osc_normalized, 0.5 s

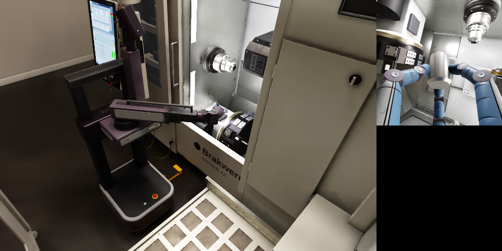R 375 557 400, -46 81 -35, 24 50 84, 35, tips 0 -25 146, 22 13 146, -23 13 146. Camera 1235 -539 1363, -57 53 -63, 68 74 1

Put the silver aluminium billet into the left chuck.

[-0.369, 0.612, 0.250, 0.178, 0.200, 0.320, 0.70, 0.000, 0.000, 0.000, 0.000, 0.000, 0.000, 0.000, 0.000, 0.000]
